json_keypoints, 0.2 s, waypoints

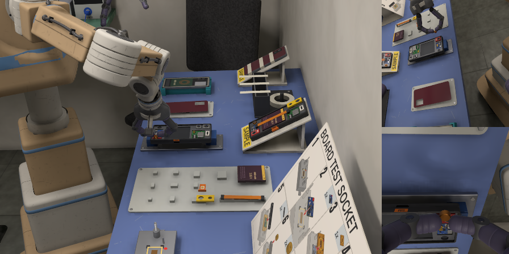R 266 -285 62, 12 36 -92, -91 42 5, 6, tips 0 -12 130, 0 11 130. L 297 66 301, -10 -74 -67, -83 43 -35, 126, tips 0 75 146, 0 -74 147. Base. Camera -22 -1456 800, 27 81 -51, 93 -35 -6
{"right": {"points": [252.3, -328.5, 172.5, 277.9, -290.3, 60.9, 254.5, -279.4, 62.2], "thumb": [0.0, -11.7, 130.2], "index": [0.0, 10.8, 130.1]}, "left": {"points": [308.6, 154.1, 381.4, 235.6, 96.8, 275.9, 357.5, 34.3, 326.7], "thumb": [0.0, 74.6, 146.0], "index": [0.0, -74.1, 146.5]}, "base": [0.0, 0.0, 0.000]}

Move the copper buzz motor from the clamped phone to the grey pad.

{"right": {"points": [232.4, -376.1, 172.2, 255.0, -336.9, 60.6, 236.9, -328.4, 61.7], "thumb": [0.0, -8.7, 128.2], "index": [0.0, 6.7, 128.0]}, "left": {"points": [308.5, 154.1, 381.6, 235.7, 96.7, 276.0, 357.6, 34.3, 327.0]}, "base": [-0.1, -0.1, 0.000]}
